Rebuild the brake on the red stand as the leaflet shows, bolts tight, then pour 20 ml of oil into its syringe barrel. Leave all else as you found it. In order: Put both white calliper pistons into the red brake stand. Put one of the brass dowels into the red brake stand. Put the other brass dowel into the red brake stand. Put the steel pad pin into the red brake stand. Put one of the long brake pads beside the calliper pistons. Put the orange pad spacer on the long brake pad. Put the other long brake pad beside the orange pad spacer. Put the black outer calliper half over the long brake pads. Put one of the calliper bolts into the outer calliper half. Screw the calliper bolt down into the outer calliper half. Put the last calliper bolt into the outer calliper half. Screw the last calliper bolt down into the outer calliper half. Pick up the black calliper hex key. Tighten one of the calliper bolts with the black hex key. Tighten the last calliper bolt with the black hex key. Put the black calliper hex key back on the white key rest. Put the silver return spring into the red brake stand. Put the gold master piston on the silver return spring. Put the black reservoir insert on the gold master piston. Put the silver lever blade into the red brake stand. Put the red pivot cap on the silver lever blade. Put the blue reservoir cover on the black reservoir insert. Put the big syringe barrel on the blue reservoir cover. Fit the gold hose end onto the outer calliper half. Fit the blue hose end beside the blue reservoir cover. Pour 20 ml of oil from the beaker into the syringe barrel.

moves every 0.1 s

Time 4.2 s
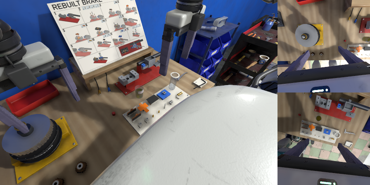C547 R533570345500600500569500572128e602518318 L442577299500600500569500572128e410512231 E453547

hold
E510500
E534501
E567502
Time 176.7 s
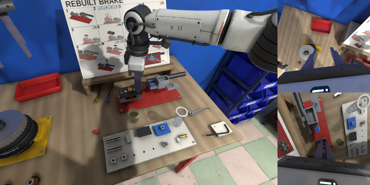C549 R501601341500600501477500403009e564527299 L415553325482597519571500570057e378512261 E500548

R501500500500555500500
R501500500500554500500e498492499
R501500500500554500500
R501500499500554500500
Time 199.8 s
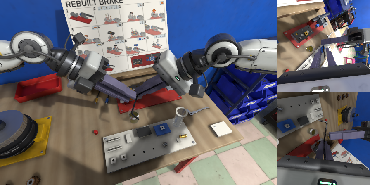C548 R500587324431571517431429517004e613532279 L496582315573569506568429483021e381538273 E500548

L508508502501500502500
L509509502
L509509501e506499507
L508507501
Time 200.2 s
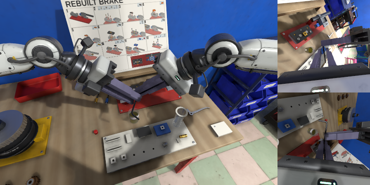C549 R500587324431571517431429517004e613532279 L499586315571570506569430483021e384538277 E500548

L506505501
L503503500
hold
hold
hold
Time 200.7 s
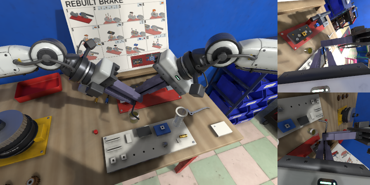C549 R500586324431571517431429517004e613532279 L501587315571570506569430483021e385538278 E500548

L500500500500500500478
hold
hold
hold
hold
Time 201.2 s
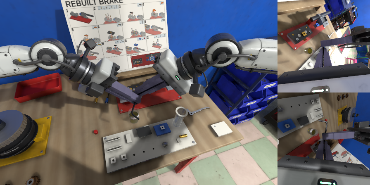C549 R500586324431571517431429517004e613532279 L501587315572570506569430482003e385538278 E500548

hold
hold
hold
R500500500500500500518
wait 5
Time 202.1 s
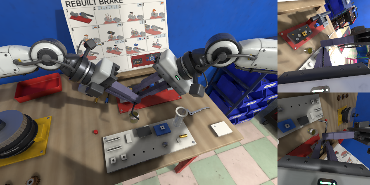C549 R500586324431571517431429517022e613532279 L501587315571570506570430483003e385538278 E500548

R505494499 L500499502497497500500
R515484496 L499497506492492501500
R524478495502498499500 L499496508485485502500
R530478496504495496500 L500496507478479502500
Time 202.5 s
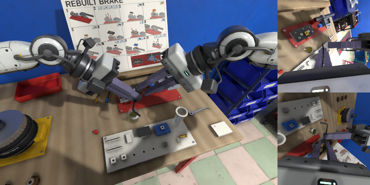C548 R506581322432571517431429515022e618530275 L500586318570571506572430500003e387536279 E500548

R534480497510489491500 L499497506474474502500
R536482498517481486500 L499498506474472503500e509485507
R537485499520475482500 L499498506474472503500e508484506
R535487500520472480500 L499498506475471503500e509485506
